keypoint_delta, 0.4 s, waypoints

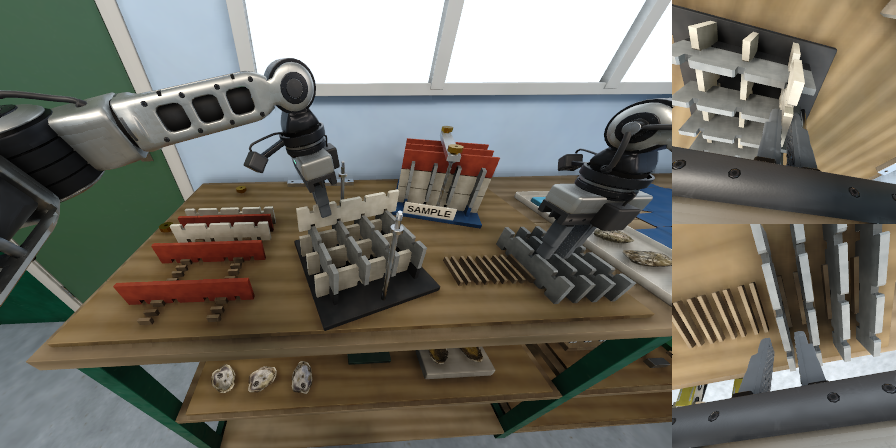R 392 272 299, -1 100 0, 100 1 5, 24. L -24 229 372, 19 98 7, -35 0 94, 8. Base. Head 10 36. Camera 1213, 0 58 81, 100 0 0

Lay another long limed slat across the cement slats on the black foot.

R500500500500499500500499500 L500515500503501492498501506 E496500
